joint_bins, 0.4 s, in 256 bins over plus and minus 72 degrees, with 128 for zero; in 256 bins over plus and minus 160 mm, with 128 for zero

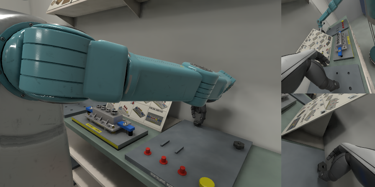R joints 85 30 -71 27 104 -63 -57, 678 -334 58, 0 0 -100, 72 70 0, 28, tips 15 16 125, 15 76 125, 6 44 75. L joints 76 69 -48 94 109 -84 -42, 476 347 206, 0 0 -100, -40 92 0, 65, tips 15 -7 125, 21 -87 125, 4 -87 125. Torso joints 292. Base. Camera -76 -456 355, 84 49 -25, 51 -86 4

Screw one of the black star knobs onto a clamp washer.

125 126 130 123 129 129 123 75 128 128 128 128 128 128 128 128 128 128 128 128 128 128 128 128 172 128 128 128 128 128 128 128 128 128 128 128 128 128
